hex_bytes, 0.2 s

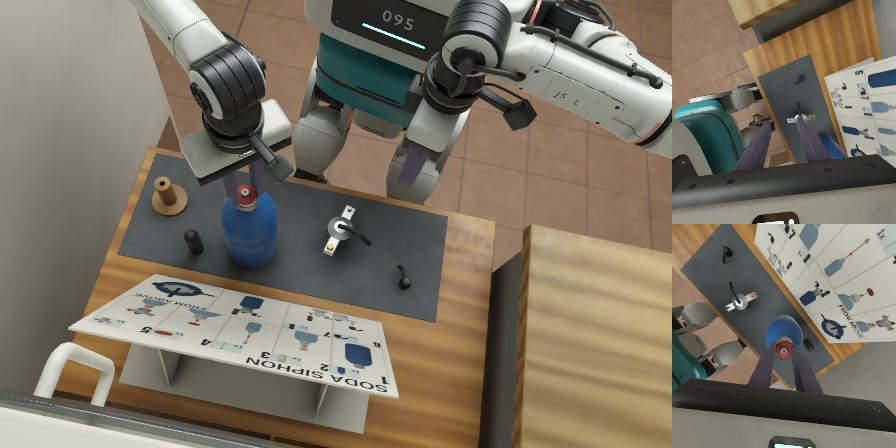R -69 702 335, 0 100 0, -85 0 -52, 29. L 179 654 373, 0 100 0, -42 0 -91, 48. Base. Camera 931, 9 92 38, 100 -10 0

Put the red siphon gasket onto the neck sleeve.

80080080080080080075D800800800800800800501800800800
